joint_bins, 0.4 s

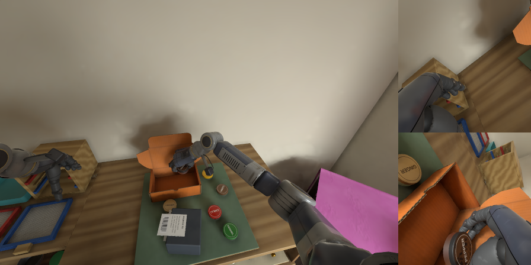R joints 21 62 -62 63 75 -62 -72, 635 -39 98, 42 0 -91, -1 100 -1, 49, tips 15 14 124, 23 79 125, 6 78 126, -10 42 56, -22 42 51. L joints 58 64 -48 101 51 -97 16, 516 328 239, 0 0 -100, -100 0 0, 96, tips 15 12 123, 21 -106 124, 4 -106 125, -13 -107 122, -28 -104 102. Torso joints 614. Base. Camera 121 -16 644, 81 -16 -56, -19 -98 0

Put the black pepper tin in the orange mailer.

127 115 121 115 129 145 111 90 128 128 128 128 128 128 128 128 128 128 128 128 128 128 128 128 128 128 128 128 128 128 255 128 128 128 128 128 128 128 128 128 128 128 128 128 128 128 128 128 128 128
